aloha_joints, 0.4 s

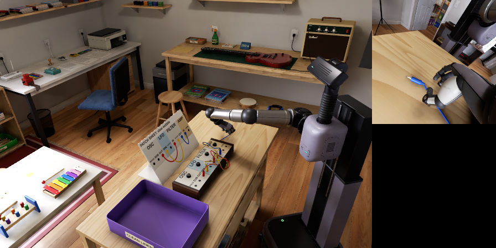R joints 97 6 -65 59 -140 101 -14, 386 -445 31, -21 -27 -94, -79 61 0, 13, tips 14 21 90, 14 57 91, 6 37 62, -8 34 56. Torso joints 701. Base. Camera 911 1057 1068, -14 -84 -52, -98 18 -4
[1.692, 0.109, -1.131, 1.029, -2.442, 1.766, -0.243, 0.17, 0.014, 0.021, 0.090, 0.014, 0.057, 0.091, 0.006, 0.037, 0.062, -0.008, 0.034, 0.056, 0.701, 0.000, 0.000, 0.000]

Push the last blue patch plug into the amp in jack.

[1.684, 0.087, -1.132, 1.079, -2.466, 1.700, -0.327, 0.17, 0.015, 0.020, 0.090, 0.014, 0.057, 0.091, 0.006, 0.036, 0.061, -0.008, 0.034, 0.056, 0.701, 0.000, 0.000, 0.000]
